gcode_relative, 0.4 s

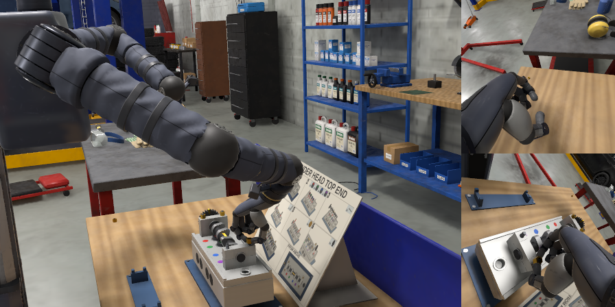R 469 -109 927, 0 -1 -100, -55 84 -1, 3, tips 17 32 106, 18 57 108, 6 43 74, -10 40 66, -21 39 59. L 411 364 1094, 36 14 -92, 54 -84 8, 12, tips 17 -28 106, 17 -66 108, 6 -44 74, -10 -40 66, -21 -39 59. Base. Camera 53 -1274 1452, 30 92 -23, 95 -32 -5

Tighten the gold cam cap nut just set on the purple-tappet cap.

T1 G91 G1 X1.7 Y-2.1 Z-0.9 A-0.1 B0.0 C-39.7 S0.0
T1 M100 (thumb) 0.6 7.7 -2.8
T1 M100 (index) 1.5 -6.6 -2.7
T1 M100 (middle) 0.1 -0.1 -5.0
T1 M100 (ring) 0.0 0.0 -4.1
T1 M100 (little) 0.9 0.0 -2.3
T2 G91 G1 X0.0 Y0.0 Z0.0 A0.0 B0.0 C0.0 S11.7
